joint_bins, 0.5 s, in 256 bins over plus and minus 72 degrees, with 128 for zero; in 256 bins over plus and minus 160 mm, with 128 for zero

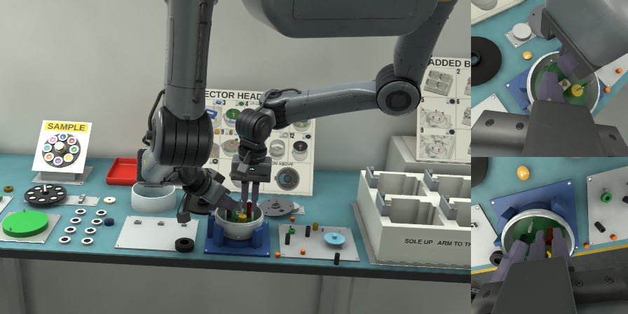R joints 14 6 -64 78 -55 -71 138, 248 43 92, 1 0 -100, -37 -93 0, 13. L joints -26 7 0 88 -52 -20 -23, 260 91 90, 31 -69 -66, -91 -41 0, 0. Torso joints 690. Base. Camera -968 487 780, 87 -29 -40, -30 -95 4

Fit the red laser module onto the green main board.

124 127 134 132 121 122 130 49 125 130 130 134 125 128 132 1 128 128 128 128
